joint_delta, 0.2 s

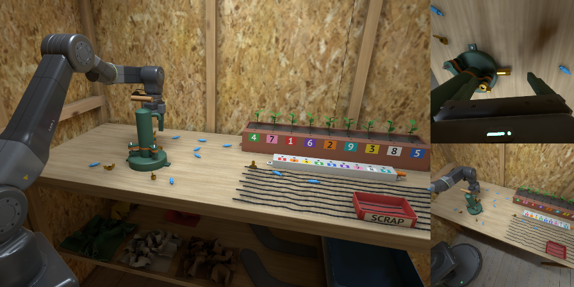R joints -26 54 45 0 89 90, 661 226 957, -12 -6 -99, 88 45 -13, 110. Torso joints 412. Base. Camera 31 -677 1341, 69 62 -38, 67 -74 0

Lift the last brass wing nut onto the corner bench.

R505499501500501496500 B500500500
